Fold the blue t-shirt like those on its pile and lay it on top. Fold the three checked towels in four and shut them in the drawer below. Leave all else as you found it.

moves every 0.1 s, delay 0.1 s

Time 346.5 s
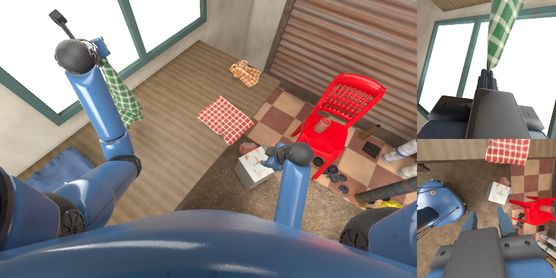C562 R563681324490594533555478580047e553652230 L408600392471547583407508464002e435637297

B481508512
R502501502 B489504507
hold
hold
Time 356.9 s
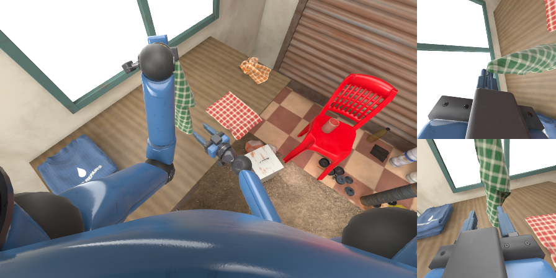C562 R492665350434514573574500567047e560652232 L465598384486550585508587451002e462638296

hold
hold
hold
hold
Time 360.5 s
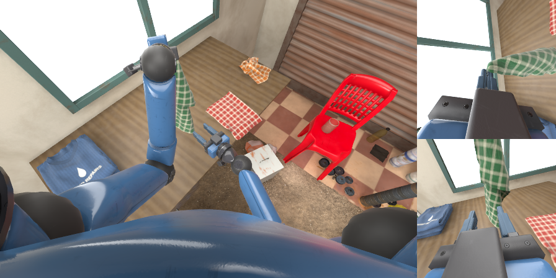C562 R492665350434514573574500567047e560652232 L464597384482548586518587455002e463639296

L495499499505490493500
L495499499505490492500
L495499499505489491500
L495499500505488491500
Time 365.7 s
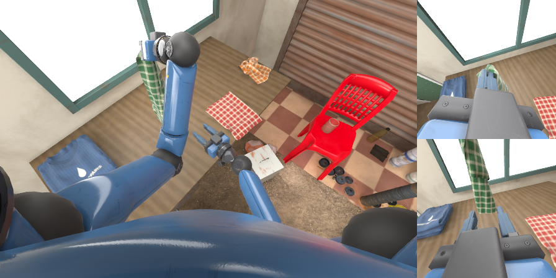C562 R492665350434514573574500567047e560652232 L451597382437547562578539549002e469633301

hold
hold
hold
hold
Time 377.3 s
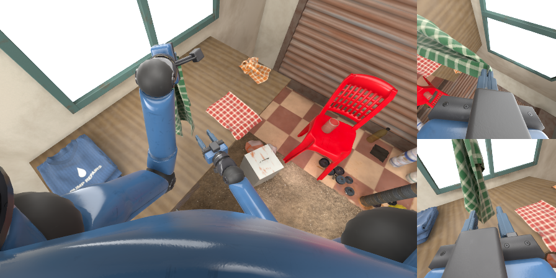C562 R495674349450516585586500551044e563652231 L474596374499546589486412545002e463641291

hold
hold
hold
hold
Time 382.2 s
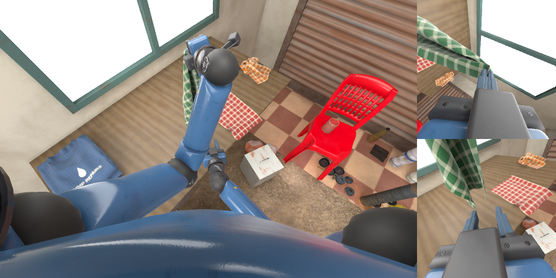C562 R503692349485538591599500516041e562652236 L488594379466543583471411534002e481634293

hold
hold
hold
hold
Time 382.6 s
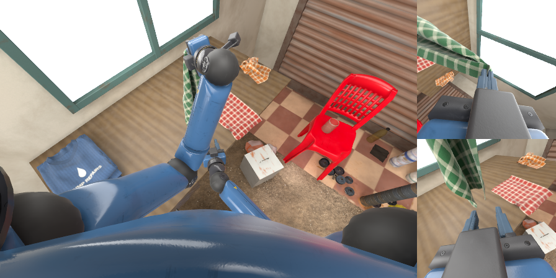C562 R503692349485538591599500516041e562652236 L488594379466543583471411534002e481634293

hold
R498501507
R496502514500500500494
R495502520
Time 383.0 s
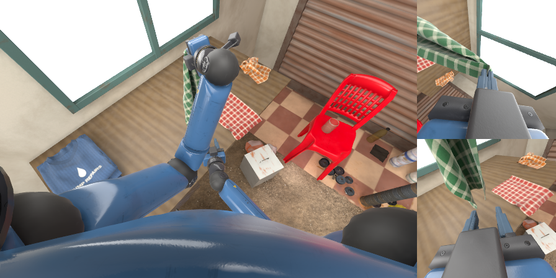C562 R503692352485538591599500516041e560652238 L488594379466543583471411534002e481634293

R495504523500500500489
R494505525
R495506526
R495506526
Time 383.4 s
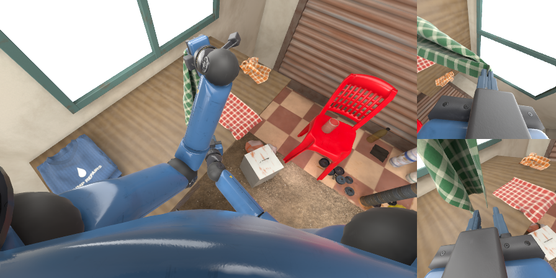C562 R500695363485538591599500516030e554653246 L488594379466543583471411534002e481634293

R495507525
R496508522
R496507520
R497507517
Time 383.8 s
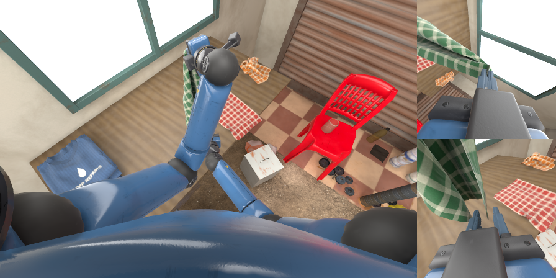C562 R499698373485538591599500516030e548652255 L488594379466543583471411534002e481634293

R498506513
R499503507
hold
hold
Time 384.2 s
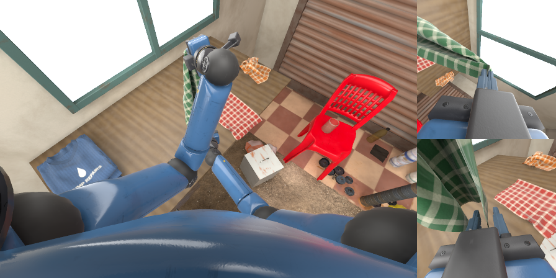C562 R498700377485538591599500516030e546651259 L488594379466543583471411534002e481634293

hold
hold
R500500500500500500470
hold
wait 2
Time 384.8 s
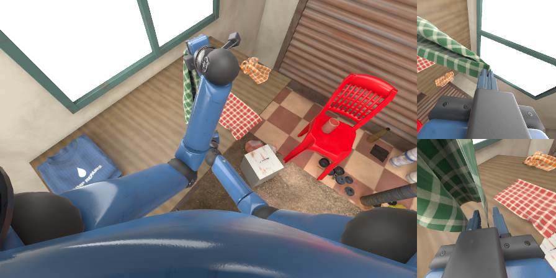C562 R498700377485538591599500516030e546651259 L488594379466543583471411534002e481634293

hold
hold
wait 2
R500499499 L499500500
R501492495499499499500 L496500502498501501500
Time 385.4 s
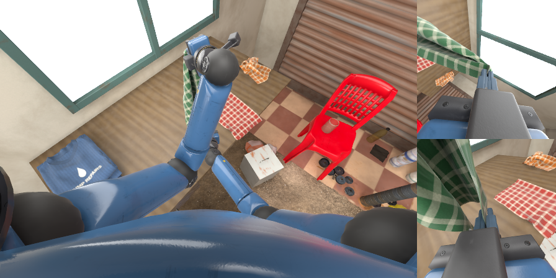C562 R498700377485538591599500516006e546651259 L488594379466543583471411534002e481634293

R502485491498499498500 L492500503497503502500
R502480488497499497500 L489501504496504503500
R501478487497498496500 L486502505495505503500
R501477486496497496500 L485502505495505503500
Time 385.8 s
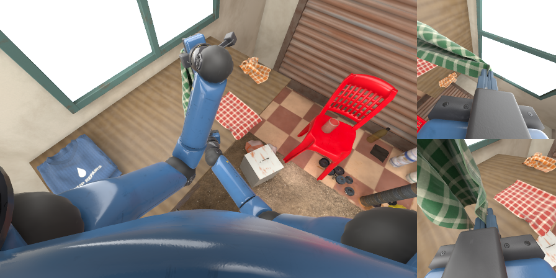C562 R499693373485542590598497518006e549652253 L484595380468547583476412540002e478634296

R501476485496498496500 L484503506495505504500
R501474484496498496500 L484504506494506505500
R501473483495497495500 L483505506494506505500
R501472482495497495500 L481506506493506505500
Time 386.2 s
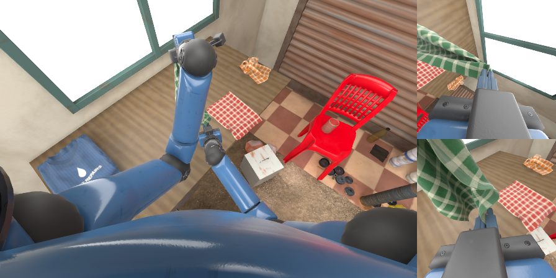C562 R499682366484548586597493522006e553653248 L477596383472552581485414549002e473634298

R501473481495497495500 L480507506493507505500
R501474481495497495500 L479508506493507505500
R500475480494497495500 L478510505492507506500
R499477480494497494500 L477511505492508506500
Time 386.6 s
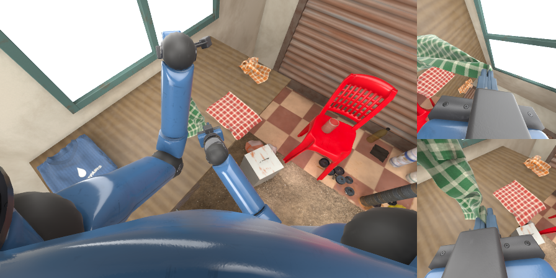C562 R499670358484556581595487527006e554653246 L468600386476558578497419559002e467634301

R499479481494497494500 L476511505492508506500
R499481481494497494500 L476512505492508506500
R498484481494497494500 L476512504492508506500
R497486481494496494500 L476514504492510505500
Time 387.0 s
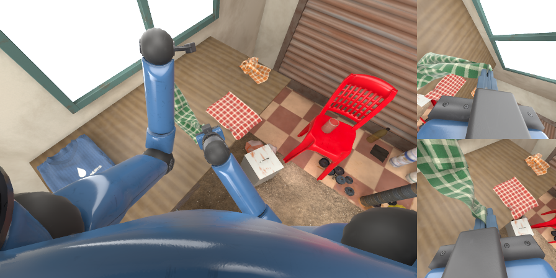C562 R499661349486565575592482534006e553653247 L458605388479565573513428568002e459634303

R497488481495495493500 L477516503492512504500
R497489482495495493500 L476519502492513504500
R496489482495495494500 L476521502492512504500
R496490482495495494500 L477524501492512503500
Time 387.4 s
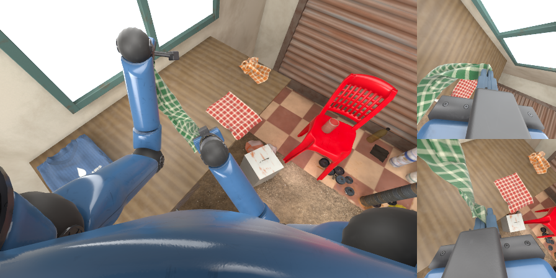C562 R498656340487572568588476542006e551653248 L447613390487572568530438572002e451635303

R496491483496495493500 L478526501493512503500
R497492484496495494500 L478526500494512503500
R496493484495496494500 L478526499494511504500
R496494485496496494500 L479527499493511504500
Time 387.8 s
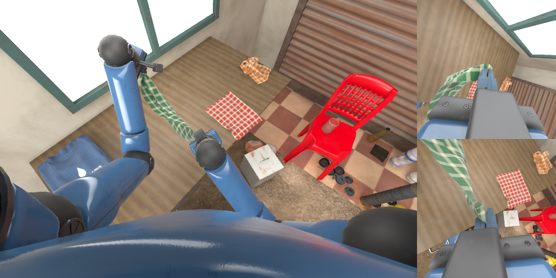C562 R496652333489577562582471550006e549652251 L438624390496579561546447571002e444637300

R496495486496496495500 L480527499494510503500
R496496488496496495500 L481526499494509503500
R496497488497496495500 L482525498495509503500
R496498489497497496500 L484524498495508502500
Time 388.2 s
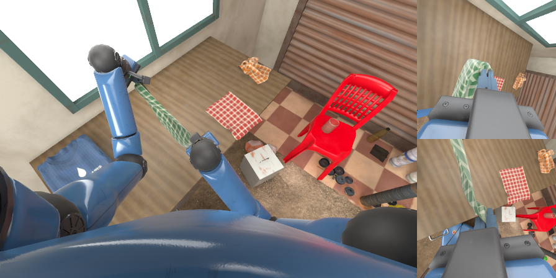C562 R494650327492582557576468557006e546652252 L429636390500584554559456568002e439638298

R496499490497497497500 L485522498495507502500
R497499492497497497500 L486519498496507503500
R497499493498498497500 L489517498497506502500
R498500495499499498500 L493510499
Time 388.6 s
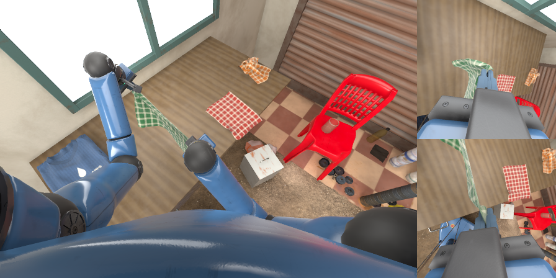C562 R492650323494584553572466561006e543651253 L423646389503588548568463564002e436639296

hold
hold
hold
hold
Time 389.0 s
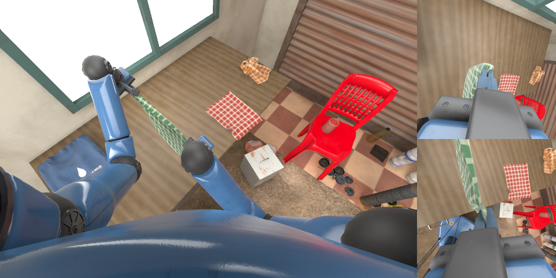C562 R492650322495585553571466562006e543651254 L421648389504588547569464563002e436639296

hold
hold
hold
hold
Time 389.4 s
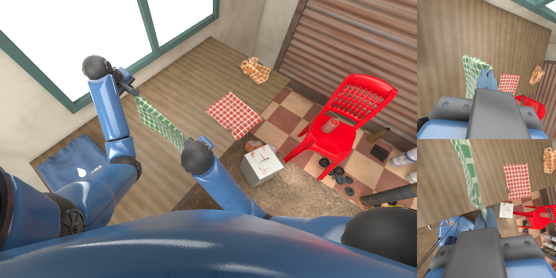C562 R492650322495585553571466562006e543651254 L421648389504588547569464563002e436639296

hold
hold
hold
hold
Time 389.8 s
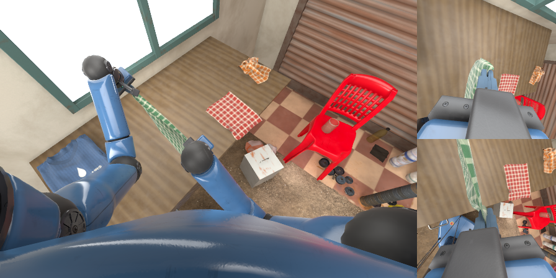C562 R492650322495585553571466562006e543651254 L421648389504588547569464563002e436639296

hold
hold
L500499501
R501504500e501505499 L500503501e500504501
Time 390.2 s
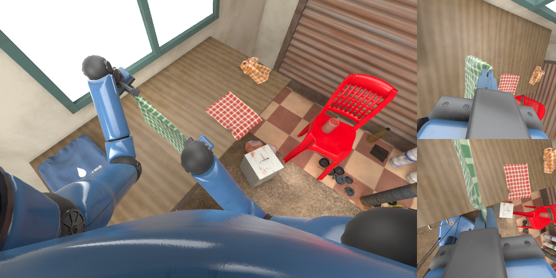C562 R492650322495585553571466562006e543651254 L421648389504588547569464563002e436639296

R501512500e501513499 L500511501e500512501
R501520500e502519499 L500519501e500519500
R501525500e504521497 L500524501e501522498
R501524500e504521497 L500524500e501521498
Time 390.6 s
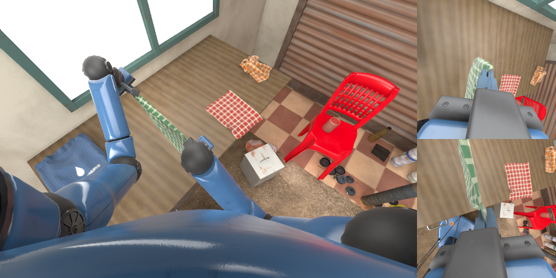C562 R492651322495585553571466562006e544653253 L421649389504588547569464563002e436640296

R501520499e502520499 L500520500e500520500
R501518499e501520499 L500518500e500519501
R501517500e500520500 L500516500e500519502
R501512500e497518502 L499511501e499517504
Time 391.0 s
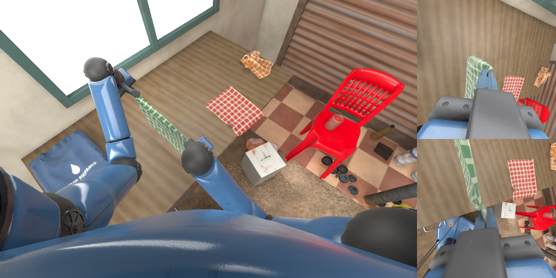C562 R492652322495585553571466562006e544653253 L421650389504588547569464563002e436640295

L499503501
hold
hold
hold
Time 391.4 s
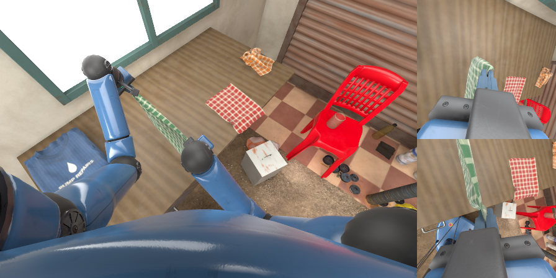C562 R492650322495585552571466562006e543651253 L421648389504588547569464563002e436639296

hold
hold
hold
hold
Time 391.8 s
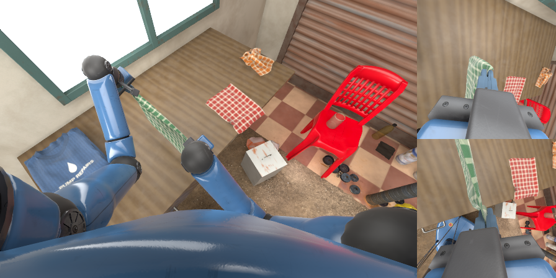C562 R492650322495585553571466562006e543651254 L421648389504588547569464563002e436639296

R505505501498500499500 L504504504499500500500
R510511503496501498500 L507509507498500500500
R514516505495501497500 L510513510497500500500
R517519506494501496500 L512515511497500500500
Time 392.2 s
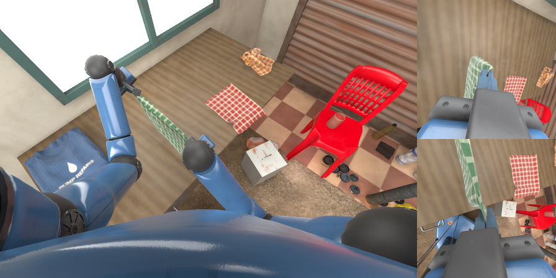C562 R494653323497587549570467563006e544652254 L423651391505589544569465564002e437638298

R518520506493501495500 L512516512497500500500
R517519505494501496500 L512516512496500500500
R515516504495501496500 L510513510497500500500
R512513503495501497500 L508510508498500500500
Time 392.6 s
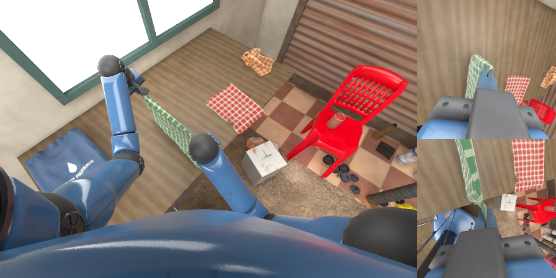C562 R501662326504591541569468565006e546652254 L429658395506592538569469565002e439636301

R507508501 L504505505
L501501503
hold
hold
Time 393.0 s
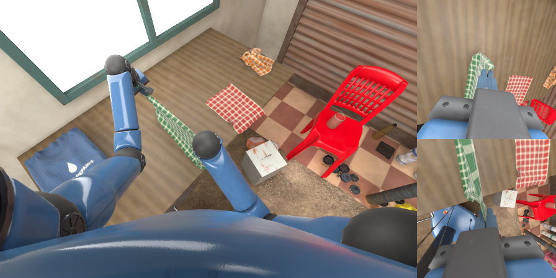C562 R503664327506593537569469566006e546652254 L431661397506593537569469565002e439635302

hold
hold
B504497500
B511492500
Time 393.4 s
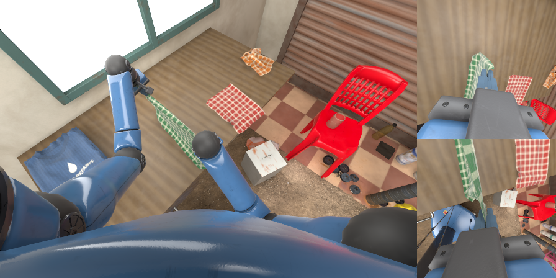C562 R503664327506593537569469566006e546652255 L431660397506593537569469565002e440636302

B518487500
B524482499
B529479499
B530479499
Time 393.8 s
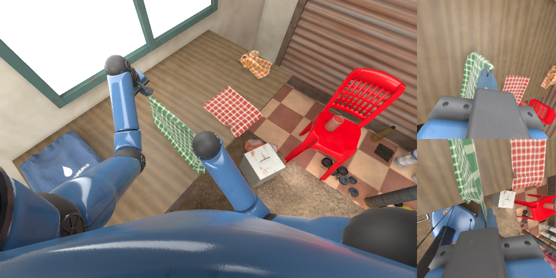C562 R504664327506593537569469566006e548652257 L431660397507593537569469565002e441636304

B528480500
B524483500
B518487500
B510493499
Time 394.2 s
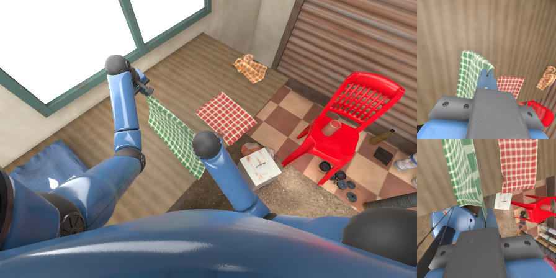C562 R503665326505593537569470566006e546652254 L430661396506593536569470566002e439635302

hold
hold
hold
hold
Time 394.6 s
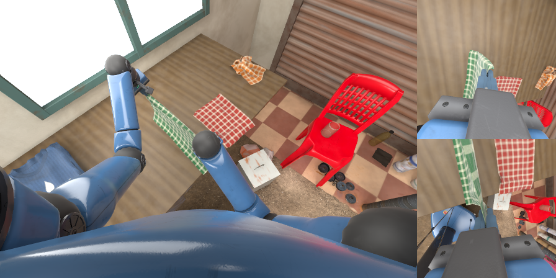C562 R503664327506593537569469566006e546652254 L431660397506593537569469565002e439635302

hold
hold
R501500501 L501500501500500500500 B500500500
hold
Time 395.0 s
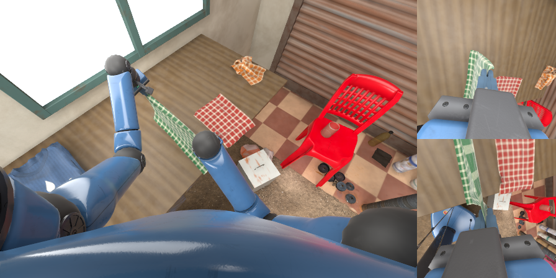C562 R503664327506593537569469566006e546652254 L431661396506593537569469565002e439635301

hold
R504505502499500499500 L502504504
R509512508498500499500 L507510509501500500500
R513517512497500499500 L511514514501500499500
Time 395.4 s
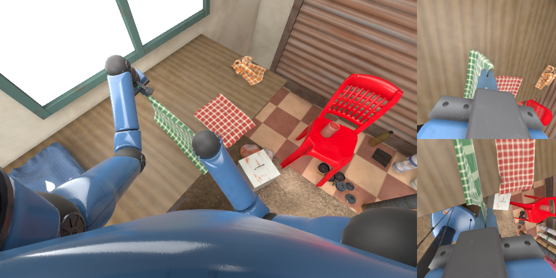C562 R504666328507593536569469566006e546652256 L432662398507593536569469565002e440635303

R515519514496501498500 L513517516
R516521516496501498500 L514519517502499499500
R516523516496500498500 L515520518502499498500
R517523516496500498500 L515521518502500498500
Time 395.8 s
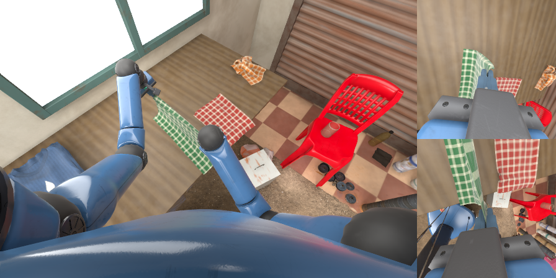C562 R510675334509595530568472567006e546651257 L437671404509592537568467565002e441633305

R517523517496501498500 L515521518502500498500
R516522516496501498500 L514520517502500498500
R515520515497500498500 L513518516
R513517512497500498500 L512515513501500499500
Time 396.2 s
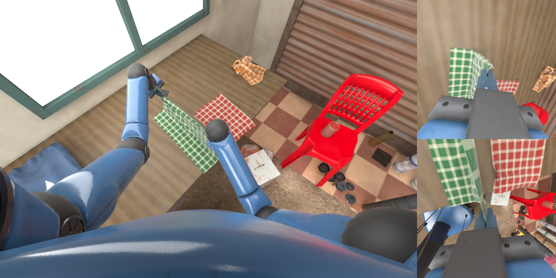C562 R517684341513596524568474569006e547651261 L444680411512591539567464564002e443630310

R510513509 L509511510501500499500
R506508505499500499500 L504506505
L501501501
hold
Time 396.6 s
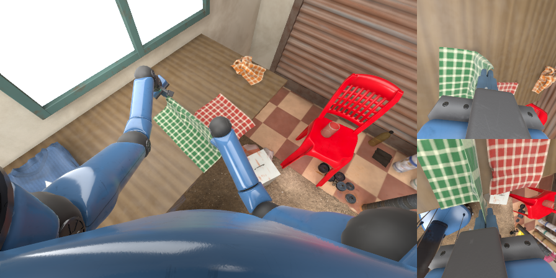C562 R520689345515597521567475570006e546650262 L447684415513591539567462564002e444627312

hold
hold
hold
hold
R502499502500501500500 L503500503501501501500
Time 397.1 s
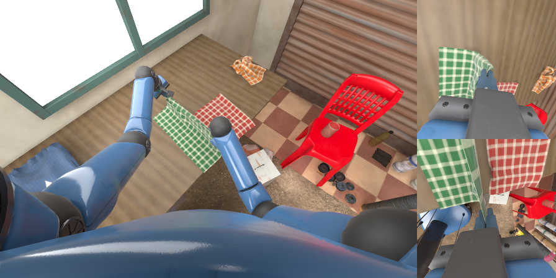C562 R520689345515597521567475569006e546650262 L447684415513591540567462564002e444628312

R504499503 L507500506501503501500
R505500503500501500500 L509499507500504501500
R505500503500501500500 L509499508501504502500
R505500504499501499500 L509500508501504503500
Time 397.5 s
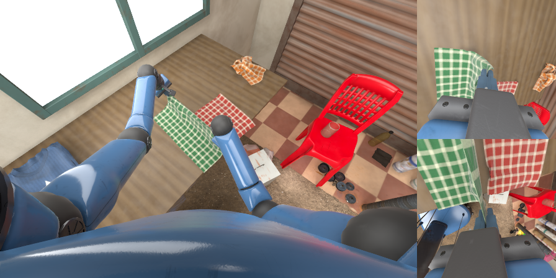C562 R522689346515597521568475568006e546650263 L450684418514591540571463560002e445625315

R505500503499502499500 L508501507501504502500
R504500503 L508500507501505502500
R503500502500501499500 L507501505501506503500
R502500501500502499500 L505500505501506503500
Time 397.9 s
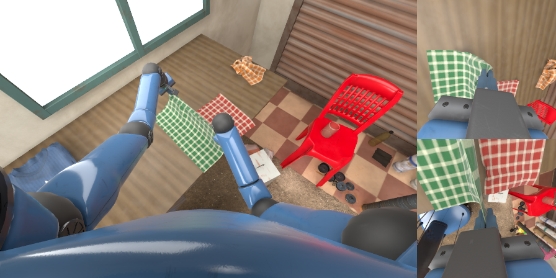C562 R524689348517597519570474567006e546650265 L454685421513591540577465554002e447621318

R502501500 L503502503501506503500
R501501500500501499500 L501502501501509505500
R499502499501501498500 L499503499501512506500
R497504497502500497500 L497505498500514507500
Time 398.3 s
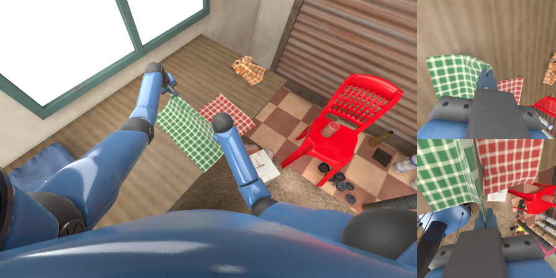C562 R524690348519596519571473565006e546650265 L455686421513591539585470543002e448619319

R496505496502500497500 L495508496500514508500
R495507495502500497500 L494509494501515509500
R494508494502500497500 L494510493500515509500
R494509493502500497500 L493510493500515508500
